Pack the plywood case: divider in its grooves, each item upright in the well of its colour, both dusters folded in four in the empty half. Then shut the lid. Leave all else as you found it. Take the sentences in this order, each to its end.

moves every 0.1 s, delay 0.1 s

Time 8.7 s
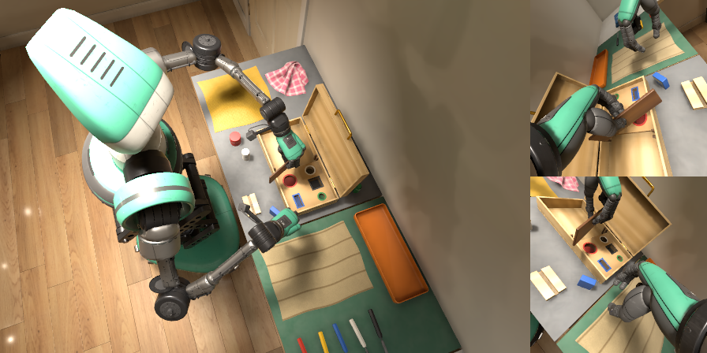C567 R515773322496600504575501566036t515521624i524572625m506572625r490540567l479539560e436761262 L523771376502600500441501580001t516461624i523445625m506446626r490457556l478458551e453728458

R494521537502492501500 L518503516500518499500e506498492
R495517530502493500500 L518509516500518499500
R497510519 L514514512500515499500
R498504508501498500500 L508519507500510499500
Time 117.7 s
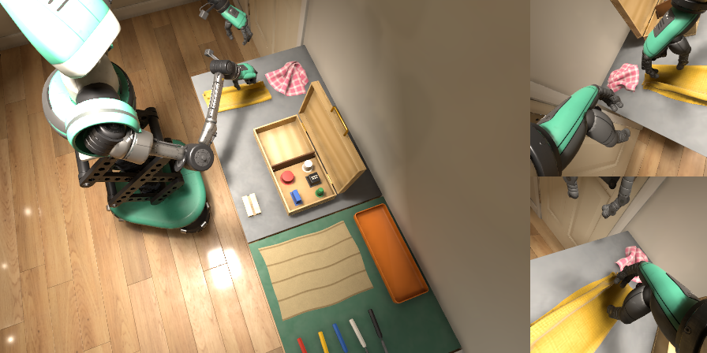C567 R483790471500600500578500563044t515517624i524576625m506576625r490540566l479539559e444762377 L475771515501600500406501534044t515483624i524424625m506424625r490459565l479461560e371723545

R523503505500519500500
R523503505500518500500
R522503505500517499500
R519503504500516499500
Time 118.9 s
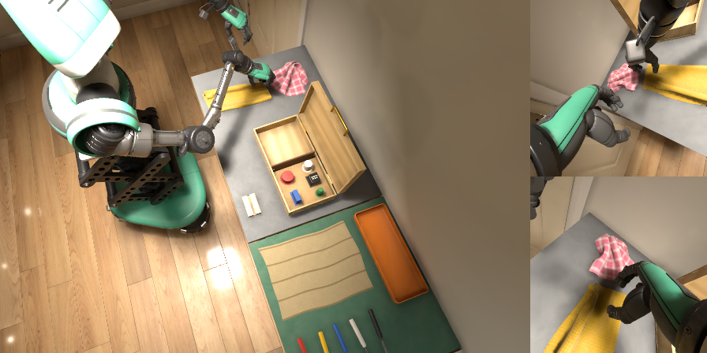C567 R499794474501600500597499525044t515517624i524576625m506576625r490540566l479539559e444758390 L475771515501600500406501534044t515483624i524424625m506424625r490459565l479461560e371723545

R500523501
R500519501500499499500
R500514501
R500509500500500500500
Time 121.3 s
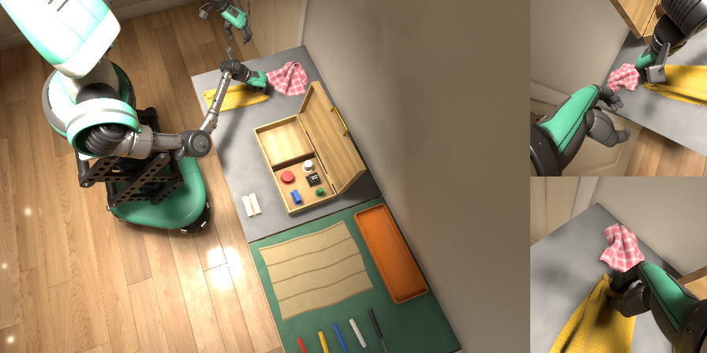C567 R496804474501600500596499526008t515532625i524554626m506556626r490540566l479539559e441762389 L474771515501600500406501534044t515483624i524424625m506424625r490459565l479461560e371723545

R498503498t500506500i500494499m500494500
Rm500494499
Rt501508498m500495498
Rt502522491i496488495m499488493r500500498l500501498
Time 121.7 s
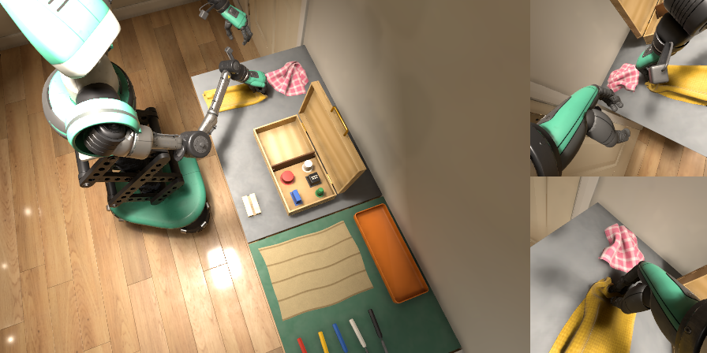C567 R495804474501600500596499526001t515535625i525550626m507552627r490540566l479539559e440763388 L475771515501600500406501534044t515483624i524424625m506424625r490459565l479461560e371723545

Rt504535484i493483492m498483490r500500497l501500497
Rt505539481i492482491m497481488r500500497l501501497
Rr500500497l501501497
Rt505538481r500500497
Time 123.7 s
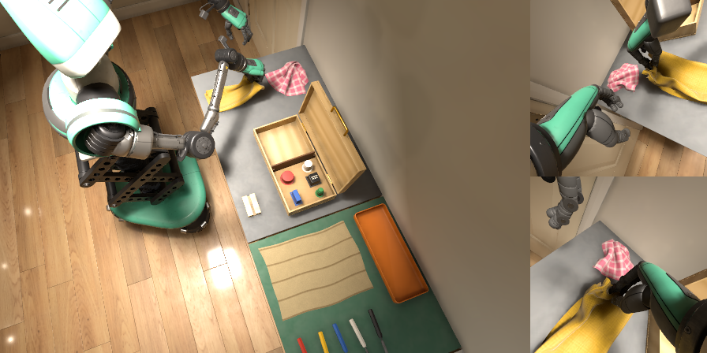C567 R492784472501600499592499540000t514537625i525548625m506550626r490543556l478542551e444759386 L475771515501600500406501534044t515483624i524424625m506424625r490459565l479461560e371723545

R489474495500481501500
R489474495500481500500
R489474495500481500500
R489474494500481501500
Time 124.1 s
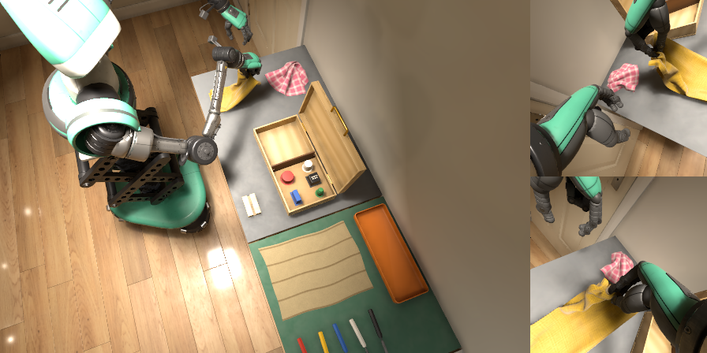C567 R487773470501600500577499564000t514537625i525548625m506549626r490543556l478542551e448756380 L475771515501600500406501534044t515483624i524424625m506424625r490459565l479461560e371723545

R489475495500481501500
R491476495500481500500
R494478496500481500500
R498481496499481501500
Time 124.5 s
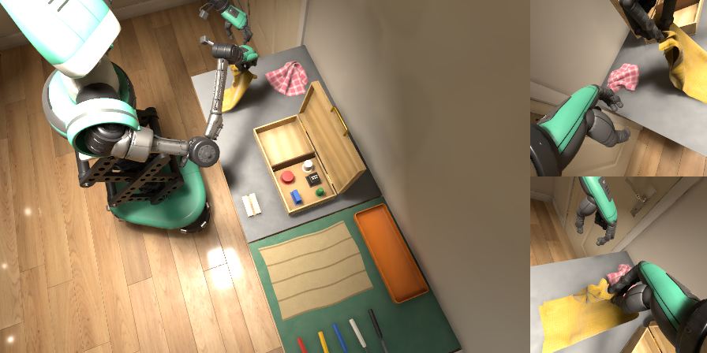C567 R483762468501600500555499584000t515537625i525548625m506549626r490543556l478542551e450753376 L475771515501600500406501534044t515483624i524424625m506424625r490459565l479461560e371723545

R502484496499481501500
R504486497500481500500
R505487497500482500500
R506488497500482501500
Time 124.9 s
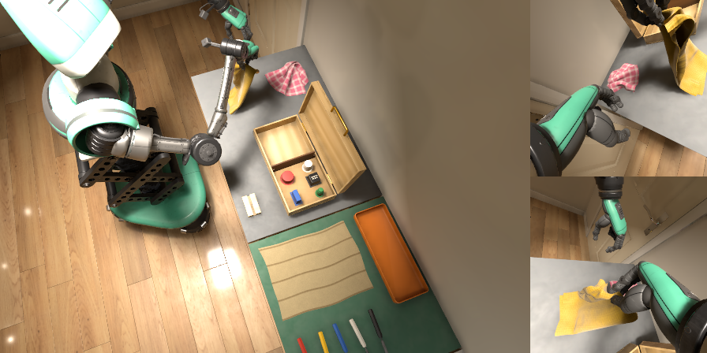C567 R484755467501600500529500596000t515537625i525548625m506549626r490543556l478542551e453748376 L475771515501600500406501534044t515483624i524424625m506424625r490459565l479461560e371723545

R507489497500481501500
R508489497500481500500
R510489497500481500500
R511490495500481500500
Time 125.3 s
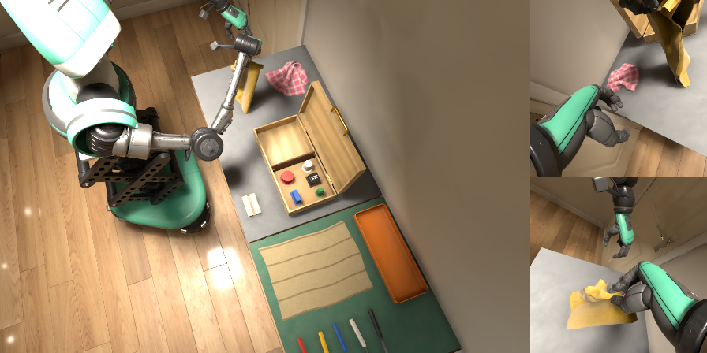C567 R487750466500600500501500600000t515537625i525548625m506549626r490543556l478542551e455743379 L475771515501600500406501534044t515483624i524424625m506424625r490459565l479461560e371723545

R513491491500481499500
R515492485500482499500
R520495474501486498500
R525498464501492497500
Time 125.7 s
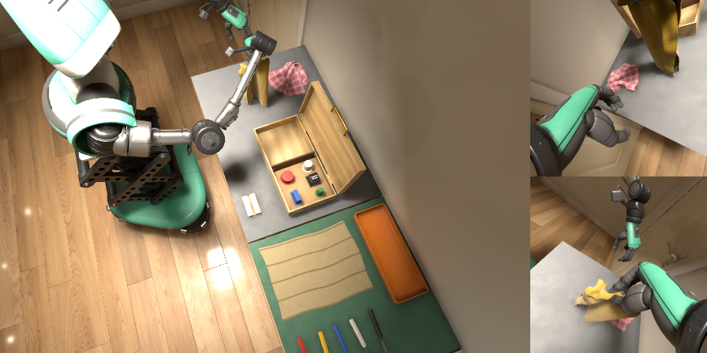C567 R494746460501600500474500597000t515537625i525548625m506549626r490543556l478542551e457737382 L475771515501600500406501534044t515483624i524424625m506424625r490459565l479461560e371723545

R527501457501496497500
R527503455501498497500
R526506454501499497500
R525509455501499496500
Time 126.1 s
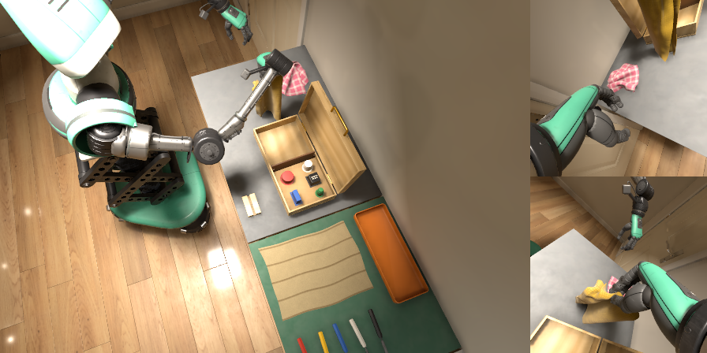C567 R506747442506600502469500595000t515537625i525548625m506549626r490543556l478542551e458736373 L475771515501600500406501534044t515483624i524424625m506424625r490459565l479461560e371723545

R524514456501499495500
R522520456501499495500
R519524457502500495500
R516527459502500495500e491510471
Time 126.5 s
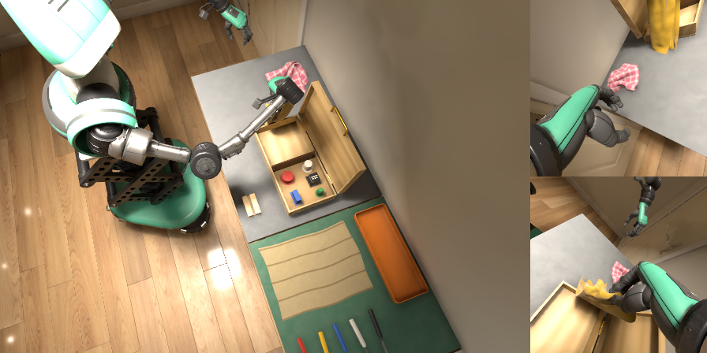C567 R516755422513599505468500595000t515537625i525548625m506549626r490543556l478542551e457738362 L475771515501600500406501534044t515483624i524424625m506424625r490459565l479461560e371723545

R514527461501500495500
R514526462501500495500
R514523464502500496500
R513520465501500496500
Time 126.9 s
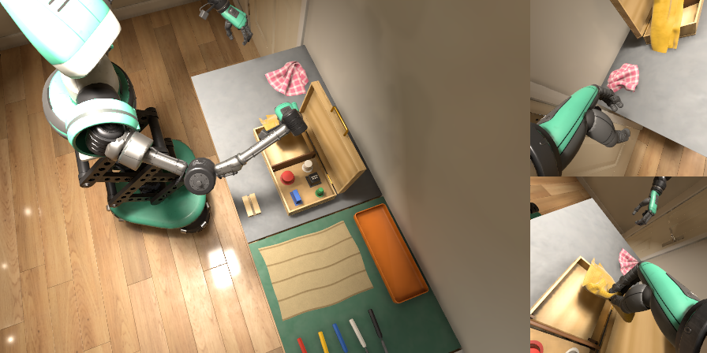C567 R522766405521598507468500595000t515537625i525548625m506549626r490543556l478542551e453742350 L475771515501600500406501534044t515483624i524424625m506424625r490459565l479461560e371723545

R513518466501500496500
R512516467501500497500
R512515468501500497500
R512515469501500497500
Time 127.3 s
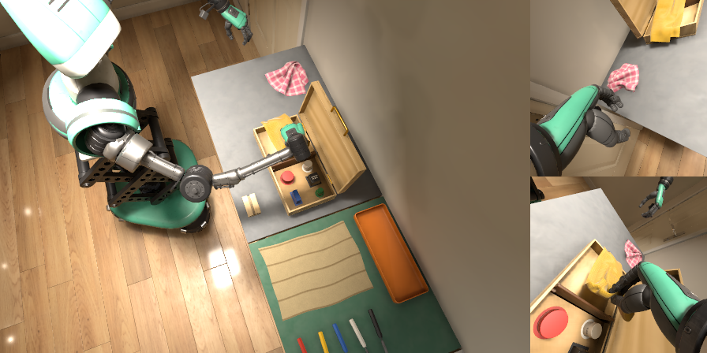C567 R528774390525596509468500595000t515537625i525548625m506549626r490543556l478542551e450743345 L475771515501600500406501534044t515483624i524424625m506424625r490459565l479461560e371723545

R511514471501500497500
R510512475
R506507485500500498500
hold
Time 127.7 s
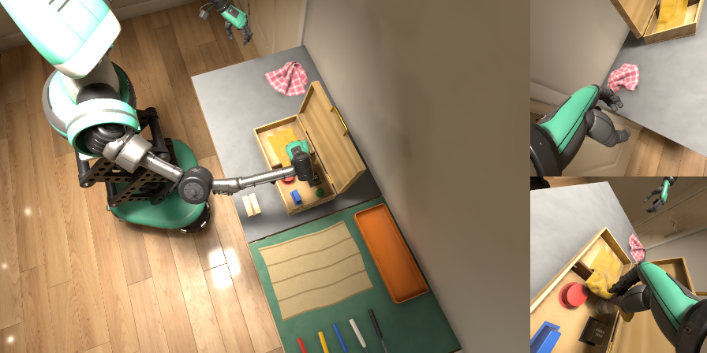C567 R533780378529595510468500595000t515537625i525548625m506549626r490543556l478542551e450742343 L475771515501600500406501534044t515483624i524424625m506424625r490459565l479461560e371723545

hold
hold
hold
R496489509499500502500
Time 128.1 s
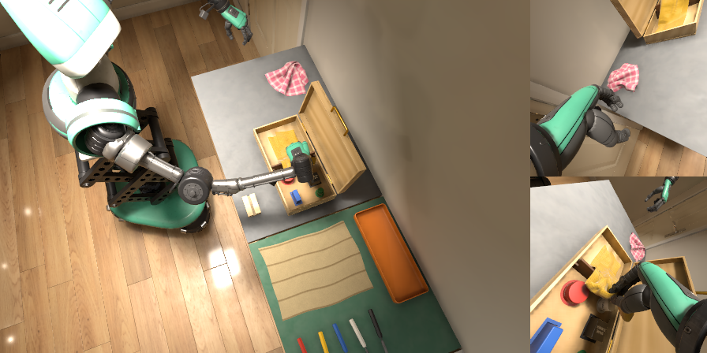C567 R533780377530595510468501595000t515537625i525548625m506549626r490543556l478542551e449743343 L475771515501600500406501534044t515483624i524424625m506424625r490459565l479461560e371723545

R492478519499500504500
R489471527498499505500
R487468530498499505500
R487466531498500506500
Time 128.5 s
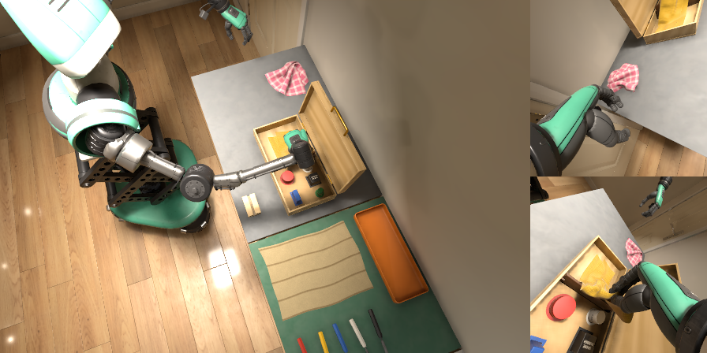C567 R529770386524597508467500594000t515537625i525548625m506549626r490543556l478542551e451741345 L475771515501600500406501534044t515483624i524424625m506424625r490459565l479461560e371723545

R487466531498500506500
R487467530498500506500
R488469531497500506500
R488469531497500506500
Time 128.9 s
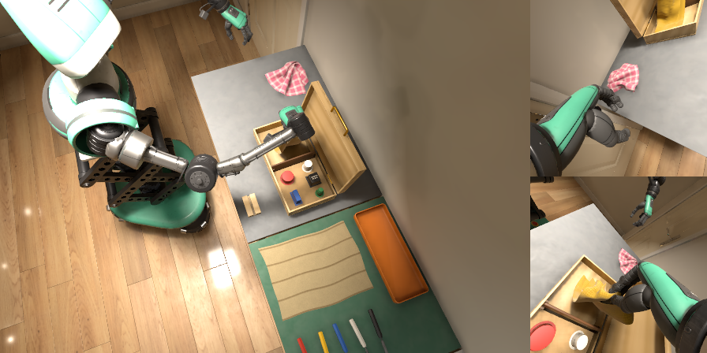C567 R523756400515599505467500595000t515537625i525548625m506549626r490543556l478542551e455737351 L475771515500600500406500534044t515483624i524424625m506424625r490459565l479461560e371723545

R488469530498500506500e509482519
R488470530498500506500
R489472529498500506500
R490475526498500506500
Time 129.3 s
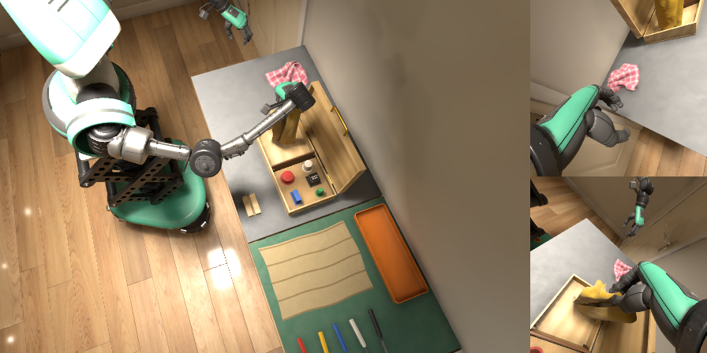C567 R518743413506600502467501595000t515537625i525548625m506549626r490543556l478542551e459729360 L475771515501600500406501534044t515483624i524424625m506424625r490459565l479461560e371723545

R492479522499500505500
R495488512
R498496503
R500500499500500500500
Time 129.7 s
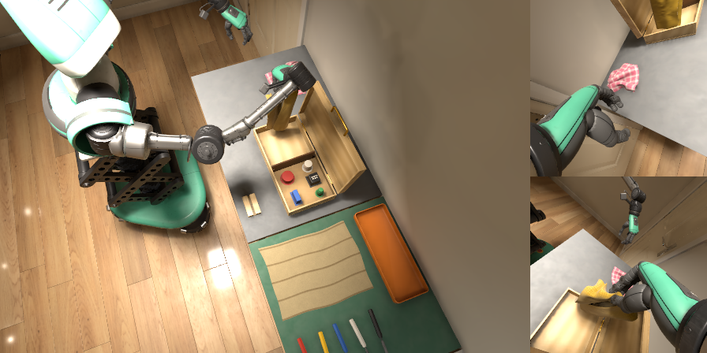C567 R515736421500600500468500595000t515537625i525548625m506549626r490543556l478542551e460724368 L475771515501600500406501534044t515483624i524424625m506424625r490459565l479461560e371723545

R500500499
hold
hold
hold
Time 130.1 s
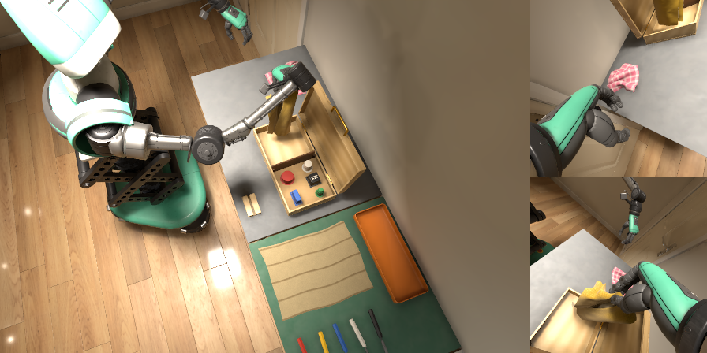C567 R515736421500600500468500595000t515537625i525548625m506549626r490543556l478542551e460724368 L475771515501600500406501534044t515483624i524424625m506424625r490459565l479461560e371723545

hold
hold
hold
hold
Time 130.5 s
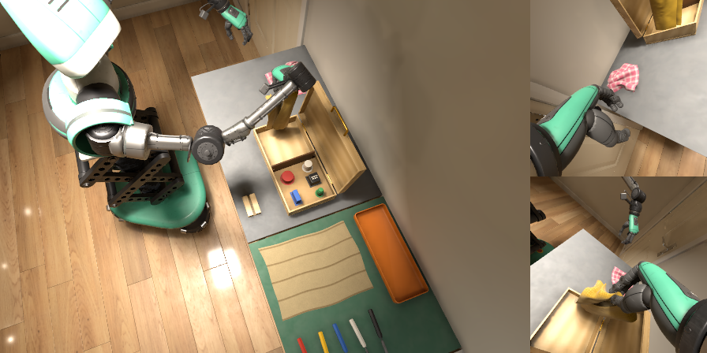C567 R515736421500600500468500595000t515537625i525548625m506549626r490543556l478542551e460724368 L475771515501600500406501534044t515483624i524424625m506424625r490459565l479461560e371723545

hold
hold
hold
hold
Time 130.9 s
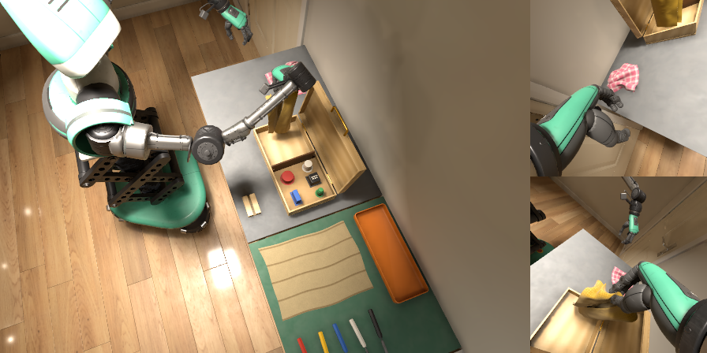C567 R515736421500600500468500595000t515537625i525548625m506549626r490543556l478542551e460724368 L475771515501600500406501534044t515483624i524424625m506424625r490459565l479461560e371723545

hold
hold
hold
hold
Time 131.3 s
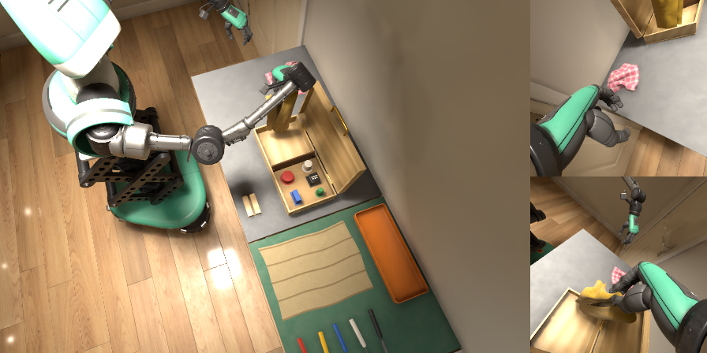C567 R515736421500600500468500595000t515537625i525548625m506549626r490543556l478542551e460724368 L475771515501600500406501534044t515483624i524424625m506424625r490459565l479461560e371723545

hold
hold
hold
hold
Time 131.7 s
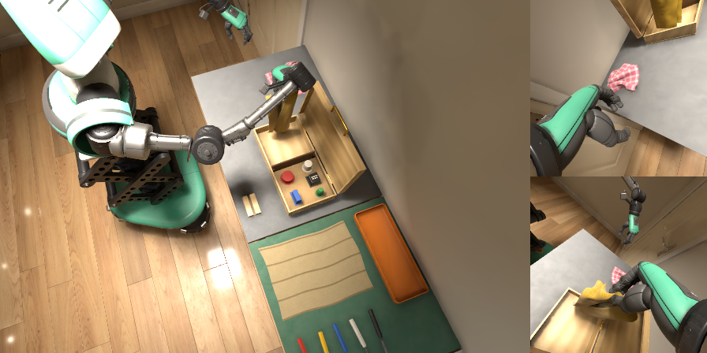C567 R515736421500600500468500595000t515537625i525548625m506549626r490543556l478542551e460724368 L475771515501600500406501534044t515483624i524424625m506424625r490459565l479461560e371723545

hold
hold
hold
hold
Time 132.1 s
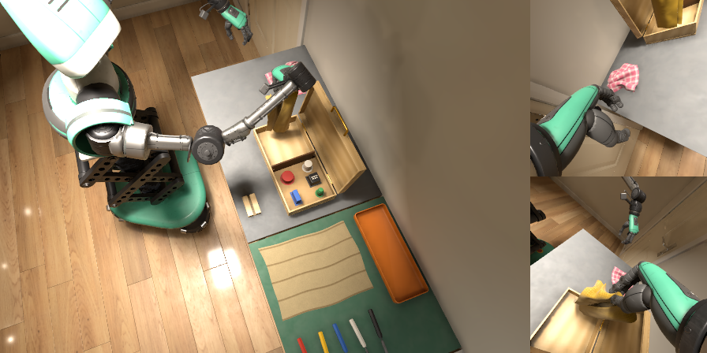C567 R515736421500600500468500595000t515537625i525548625m506549626r490543556l478542551e460724368 L475771515501600500406501534044t515483624i524424625m506424625r490459565l479461560e371723545

hold
hold
hold
hold
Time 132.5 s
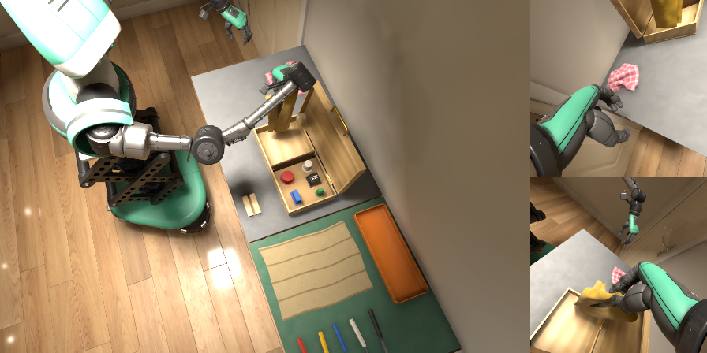C567 R515736421500600500468500595000t515537625i525548625m506549626r490543556l478542551e460724368 L475771515501600500406501534044t515483624i524424625m506424625r490459565l479461560e371723545

hold
hold
hold
hold
R495502511
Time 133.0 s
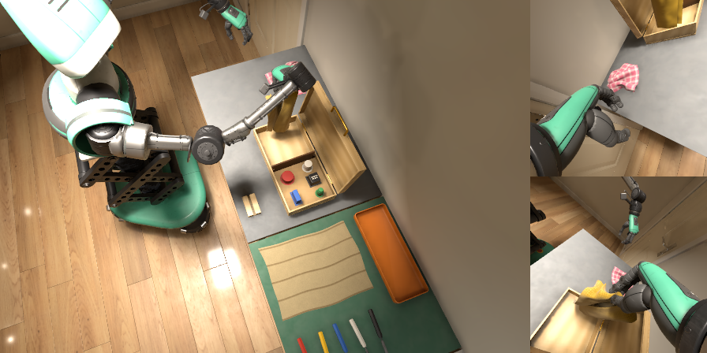C567 R515736421500600500468500595000t515537625i525548625m506549626r490543556l478542551e460724368 L475771515501600500406501534044t515483624i524424625m506424625r490459565l479461560e371723545

R489506521
R487512524
R489516520501500498500
R497522503501500497500
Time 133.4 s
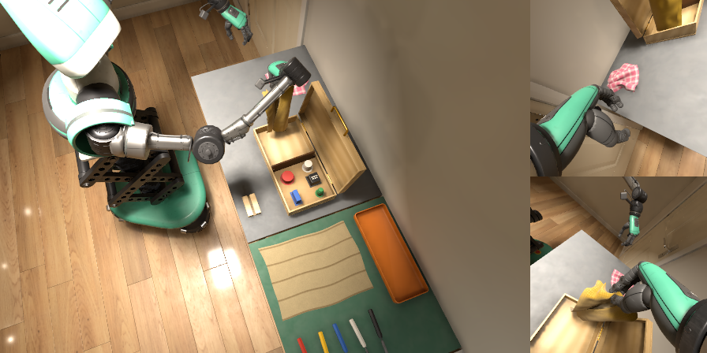C567 R512739428500600500468500595000t515537625i525548625m506549626r490543556l478542551e460727370 L475771515501600500406501534044t515483624i524424625m506424625r490459565l479461560e371723545

R505526483502500496500
R511529470503500494500
R513529464503500493500
R514529462503500494500
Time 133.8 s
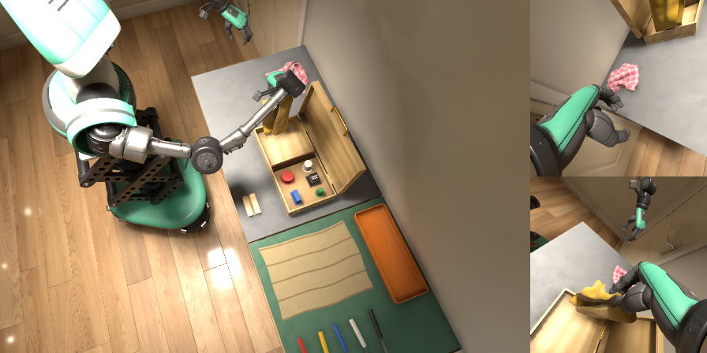C567 R513750424507600502468500595000t515537625i525548625m506549626r490543556l478542551e457736363 L475771515501600500406501534044t515483624i524424625m506424625r490459565l479461560e371723545

R514528463503500494500
R513526464502500494500
R512523465502500494500
R512521467502500495500
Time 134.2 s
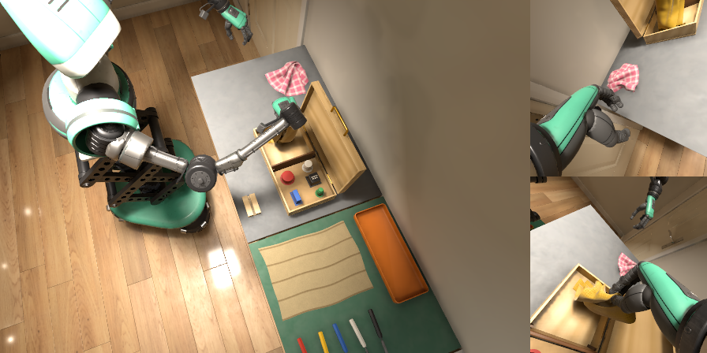C567 R519762407517598506468500595000t515537625i525548625m506549626r490543556l478542551e453742351 L475771515501600500406501534044t515483624i524424625m506424625r490459565l479461560e371723545

R512520468501500496500e493501484
R512518469501500496500
R511517470501500497500
R511516471501500497500
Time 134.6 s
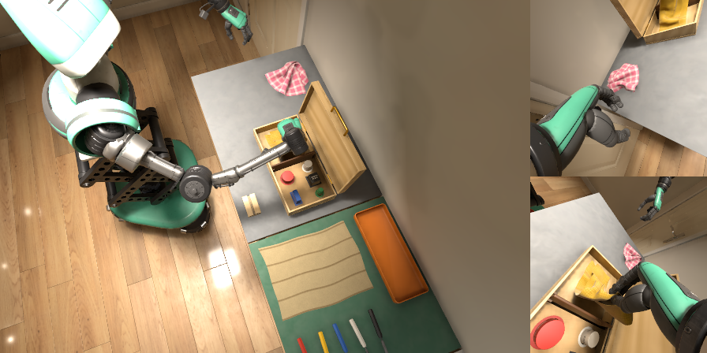C567 R525771393524597508468500595000t515537625i525548625m506549626r490543556l478542551e449744344 L475771515501600500406501534044t515483624i524424625m506424625r490459565l479461560e371723545

R511515471501500497500
R510515473501500497500
R509512477501500497500
R505507486
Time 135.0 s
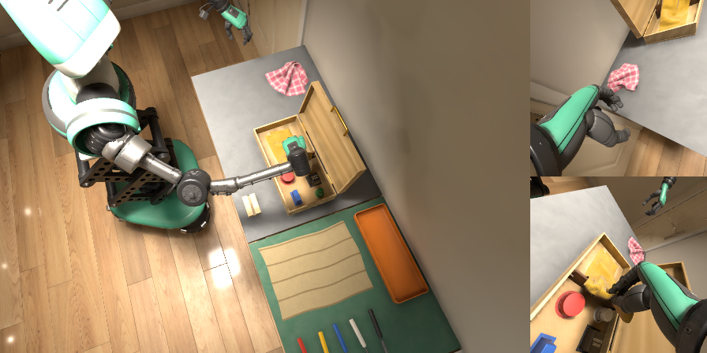C567 R530778380528596510468500595000t515537625i525548625m506549626r490543556l478542551e448744341 L475771515501600500406501534044t515483624i524424625m506424625r490459565l479461560e371723545

hold
hold
hold
R500500502 L501500499500499500500
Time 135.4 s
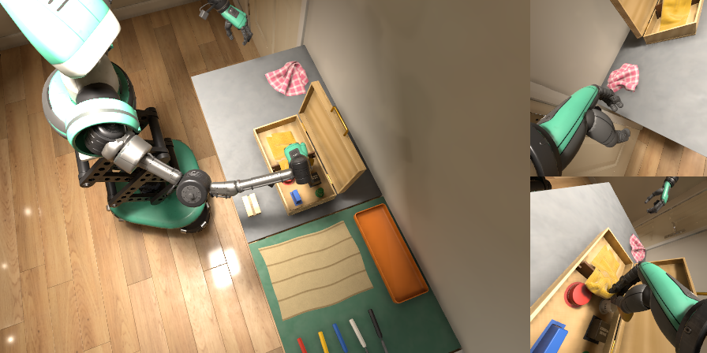C567 R531780377529595510468500595000t515537625i525548625m506549626r490543556l478542551e448743341 L475771515501600500406501534044t515483624i524424625m506424625r490459565l479461560e371723545

R498500512501500502500 L510505494500493500500
R495499523503499505500 L520511488500487500500
R493500532505499507500 L525514485500483500500
R493502535506500508500 L527515484500482500500
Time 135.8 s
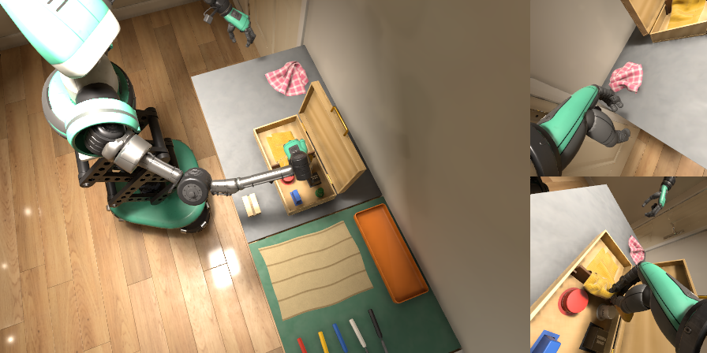C567 R530780382526596512467497594000t515537625i525548625m506549626r490543556l478542551e449744343 L479773513500600500403500525044t515483624i524424625m506424625r490459565l479461560e375724543

R492504534507500507500 L528515483500481500500
R491506532508499506500 L528516483500481500500
R490510529508499505500 L528515483500481499500
R490513527509500505500 L528515483500481499500
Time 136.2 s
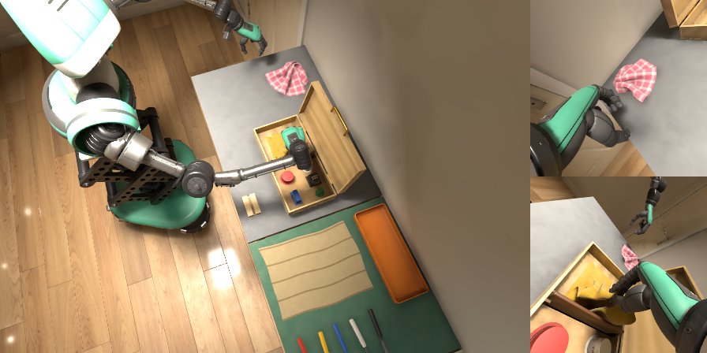C567 R526782397516596522468484593000t515537625i525548625m506549626r490543556l478542551e450747350 L491780506500600499400500497044t515483624i524424625m506424625r490459565l479461560e388727537

R491514525510500504500 L528515483501481500500
R491515523510500503500 L528516483501481500500
R492516520508500503500 L526515484500482499500e530504468
R493516516507500502500 L522512486500484499500
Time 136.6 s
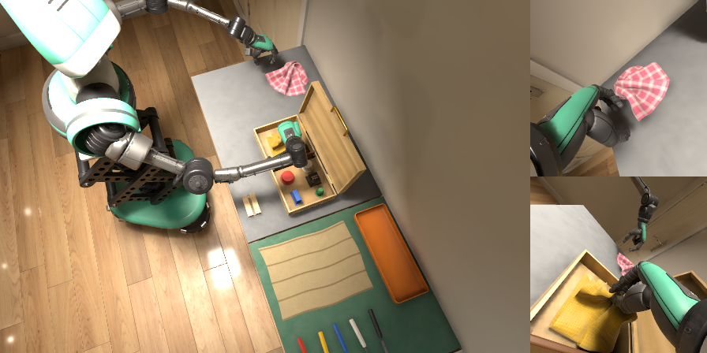C567 R522788409510593535469469590000t515537625i525548625m506549626r490543556l478542551e448752355 L504787499500600500405500469044t515483624i524424625m506424625r490459565l479461560e402731524

R496515511 L513506492501491500500
R497516505 L503502497501497500500
R498514503501500500500
R499513502t505536482
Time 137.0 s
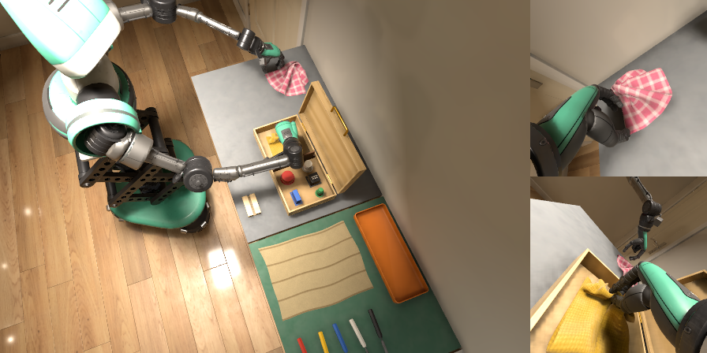C567 R520795414508591541470463588000t515537625i525548625m506549626r490543556l478542551e447755358 L510791495500600500411500455044t515483624i524424625m506424625r490459565l479461560e409732516

R500507501500500500500t503526488i495491495m500491493r500499502l500499501 L500500500
Rt501505496i498506499m501507498r500499503l501499503
Rt500490500i499517501m500516500r500498508l501497506
Rt499486500i500516500m498518500r500499505l501498507
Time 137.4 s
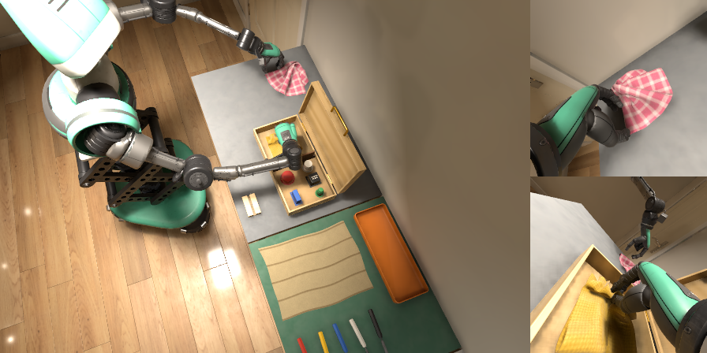C567 R520799415508591542470462588000t516538624i524552625m508552625r490542558l478541552e447756359 L510791495500600500411500455044t515483624i524424625m506424625r490459565l479461560e409732516

Rt499485501i500515500m498514501
Rt500494500i500506499m499505500r500500502l500500502
Ri500501500l500500501
Rr500500502
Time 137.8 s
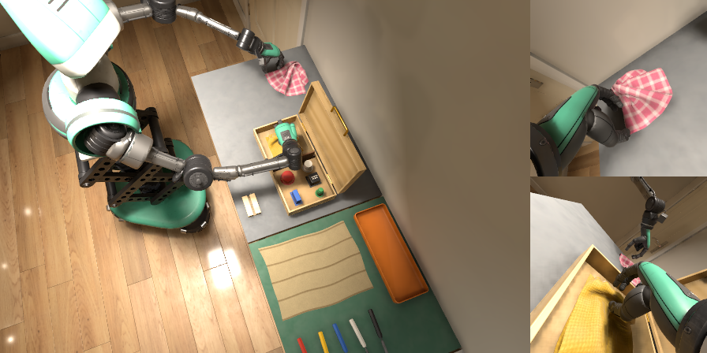C567 R520799415508591541470463588030t515525624i524569625m506570625r490541563l479539559e447756359 L510791495500600500411500455044t515483624i524424625m506424625r490459565l479461560e409732516

Rr499500502
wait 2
R499499501t500497500i500503500m500502500
R497494505
R496488509
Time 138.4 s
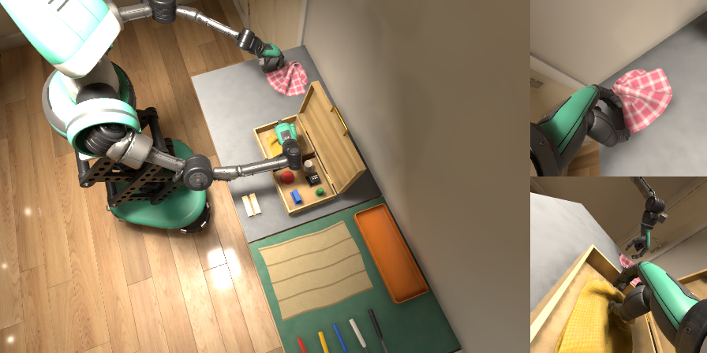C567 R520799415508591541470463588030t515525624i524569625m506569625r490541566l479539559e447756359 L510791495500600500411500455044t515483624i524424625m506424625r490459565l479461560e409732516

R497477506e500498492
R499467502
R500465500
R499471499
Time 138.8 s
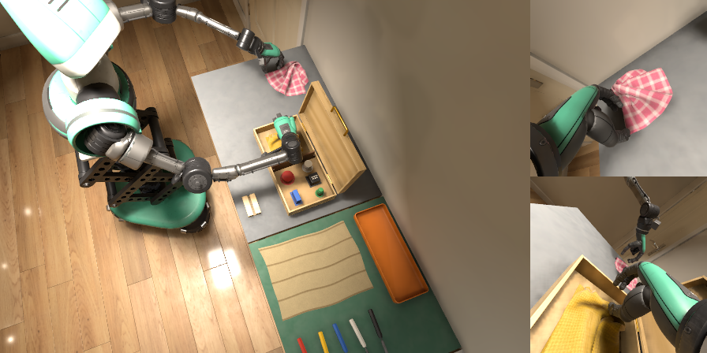C567 R519789417508591541470463588034t515522624i524571625m506571625r490541566l479539559e447755356 L510791495500600500411500455044t515483624i524424625m506424625r490459565l479461560e409732516

R499483499
R500494500
hold
hold
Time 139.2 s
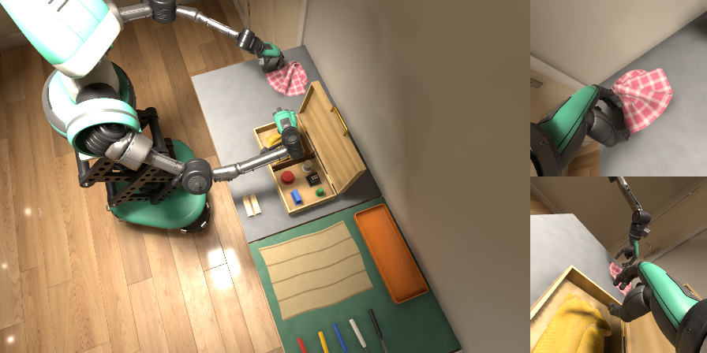C567 R519781417508591542470463588034t515522624i524571625m506571625r490541566l479539559e447754355 L510791495500600500411500455044t515483624i524424625m506424625r490459565l479461560e409732516

L500501500
L499509501500501500500
L498518501500502500500
L498522501500502500500
